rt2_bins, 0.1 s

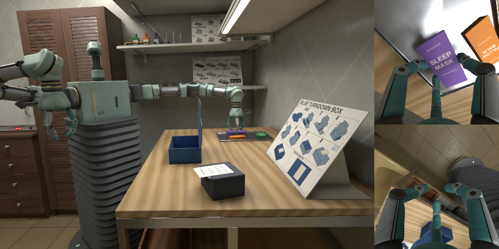R 405 -327 1050, 0 0 -100, -77 64 0, 40, tips 0 -28 146, 24 14 147, -24 14 147. L 483 669 888, 0 0 -100, 64 -77 0, 54, tips 0 54 149, 21 -14 147, -21 -14 147. Base. Camera 1234 -536 1218, -69 70 -20, 71 70 -4

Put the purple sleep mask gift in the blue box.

0 128 128 128 128 128 128 183 128 128 128 128 128 128 128 128 128 123 119 135 128 128 131 185 128 128 128 128 128 128 128 128 128 128 128 128
